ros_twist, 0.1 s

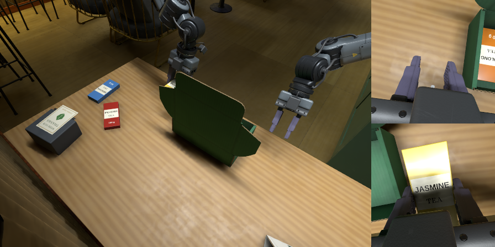R 243 -174 124, 24 -8 -97, -4 -100 8, 57. L 225 221 124, 60 6 -80, -3 -100 -9, 38. Base. Camera 775 205 678, -55 -34 -77, -57 82 5

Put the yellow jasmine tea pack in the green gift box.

right_twist: {linear: {x: 0.050, y: 0.242, z: -0.004}, angular: {x: -0.05, y: -0.01, z: -0.04}}
right_gripper: {position: 0.054}
left_twist: {linear: {x: 0.000, y: 0.000, z: 0.000}, angular: {x: 0.00, y: 0.00, z: 0.00}}
left_gripper: {position: 0.038}
cmd_vel: {linear: {x: 0.000, y: 0.000}, angular: {z: 0.00}}
